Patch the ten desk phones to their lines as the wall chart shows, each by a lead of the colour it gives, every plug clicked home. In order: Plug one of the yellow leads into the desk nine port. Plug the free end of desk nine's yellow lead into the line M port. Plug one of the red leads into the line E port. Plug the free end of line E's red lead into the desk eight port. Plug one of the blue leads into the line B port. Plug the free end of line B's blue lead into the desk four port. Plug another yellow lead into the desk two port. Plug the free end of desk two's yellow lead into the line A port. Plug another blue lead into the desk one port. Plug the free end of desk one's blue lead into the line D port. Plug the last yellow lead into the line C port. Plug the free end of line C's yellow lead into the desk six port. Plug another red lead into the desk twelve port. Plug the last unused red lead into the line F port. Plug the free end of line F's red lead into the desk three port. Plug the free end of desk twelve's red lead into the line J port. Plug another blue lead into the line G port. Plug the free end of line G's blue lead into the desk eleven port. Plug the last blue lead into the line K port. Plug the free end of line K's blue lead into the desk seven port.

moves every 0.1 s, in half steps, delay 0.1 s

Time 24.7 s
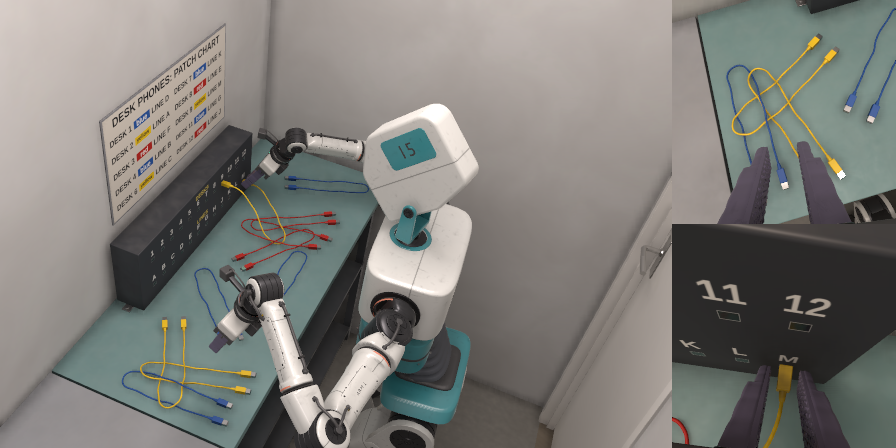C541 R473851691447582522537499593028e581811687 L473817502465591520551500586028e530790431

R522436471500490500500
R519422451500482500500
R509420430500472500500
R498420412498464500500
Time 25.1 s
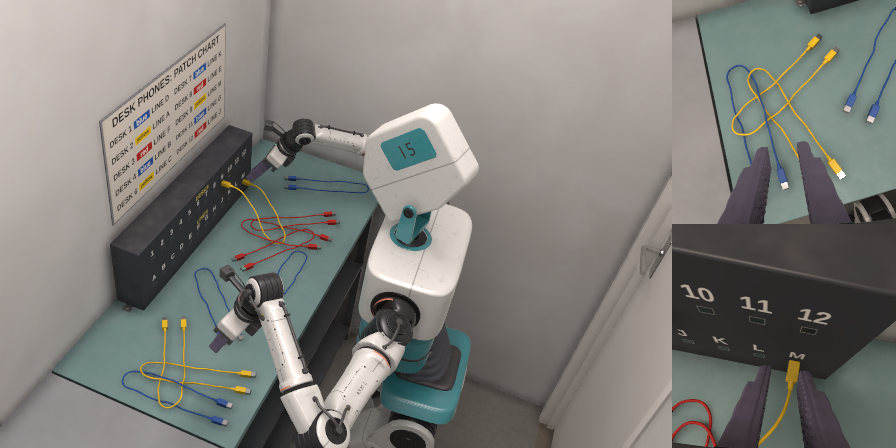C541 R477836683445582517528499596028e582806688 L473816502465591520551500586028e530790431

R492426401498458500500
R491438395500454500500
R493470385500450500500e469488490
R494506381498448500500
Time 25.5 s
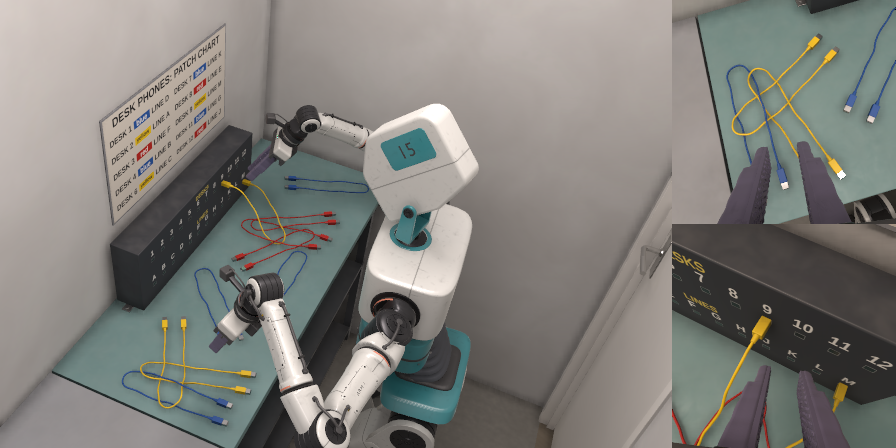C541 R475821661442582498496499600028e575802686 L473817502465591520551501586028e529790431

R496546391498452500500
R497576406498458500500
R498590414498462500500
R497588416500464500500
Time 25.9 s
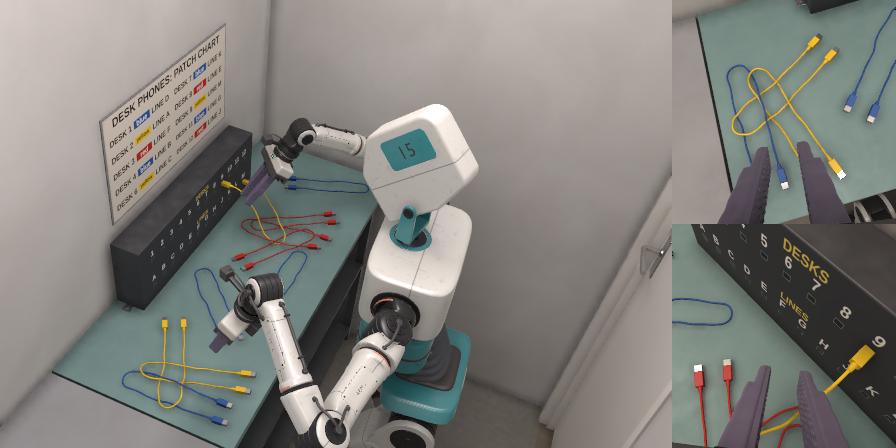C541 R474833638447582478461500592028e571810683 L473816502465591520551500586028e529790431

R499578429500468500500
R498564443498474500500
R499548459498482500500
R501530472500488502500
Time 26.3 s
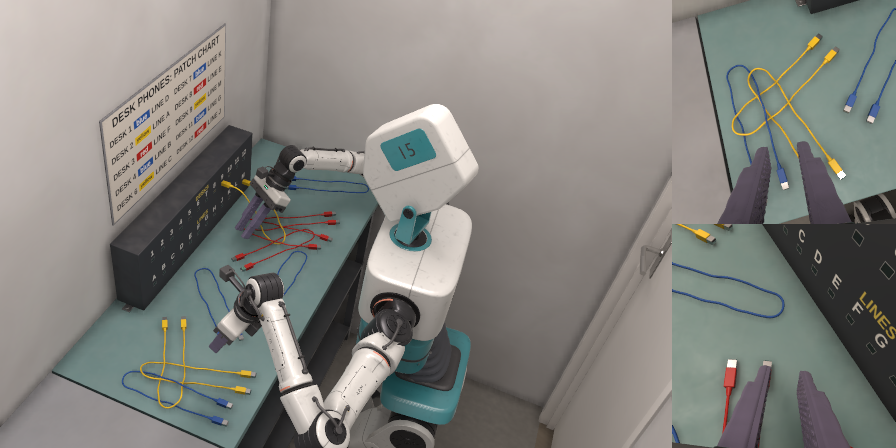C541 R474849623454582466442500581028e568817680 L473816502465591520551501586028e529790431

R501514486
R501504496500498500500
hold
hold
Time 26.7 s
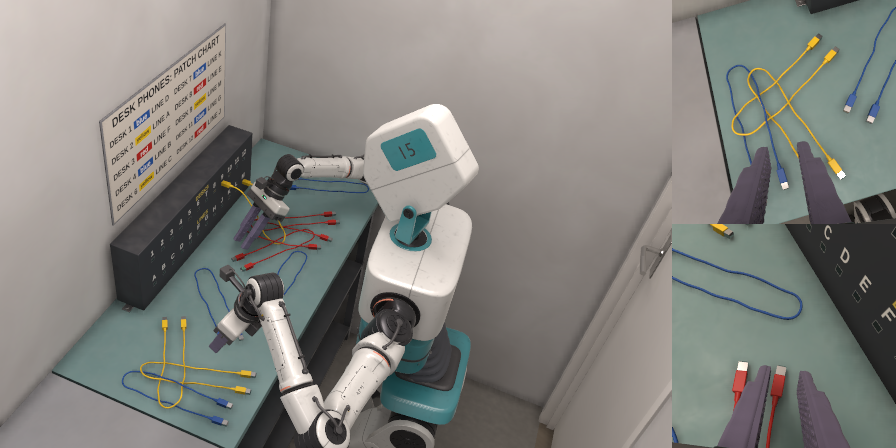C541 R474852621455582465439500579028e568818680 L473816502465591520551500586028e529790431

R499518496500504500500
R499536494500510500500
R501544494500510500500
R501540496500506500500
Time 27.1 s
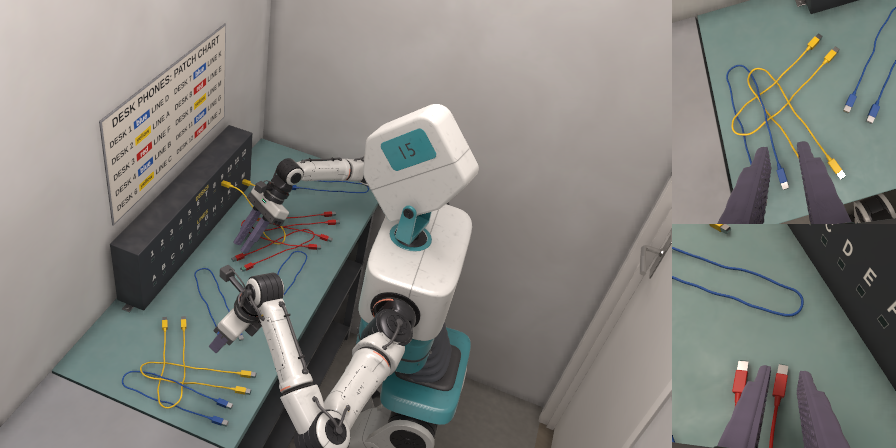C541 R474857620453582467442500581028e569821679 L473817502465591520551500586028e530790431

R500532498
R500522500
hold
hold
